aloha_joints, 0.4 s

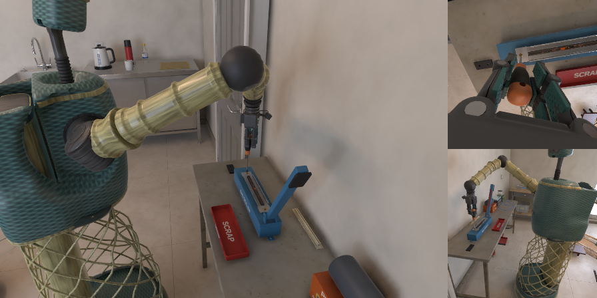R joints 127 33 46 107 -65 -62 -81, 725 -141 257, 1 1 -100, -69 -73 -1, 31. Torso joints 694. Base. Camera 15 -1159 884, 43 77 -47, 87 -49 0
[2.212, 0.573, 0.803, 1.859, -1.126, -1.088, -1.413, 0.28, 0.694, 0.000, 0.000, 0.000]

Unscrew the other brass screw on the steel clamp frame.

[2.329, 0.558, 0.692, 1.897, -1.034, -1.041, -0.743, 0.00, 0.695, 0.000, 0.000, 0.000]
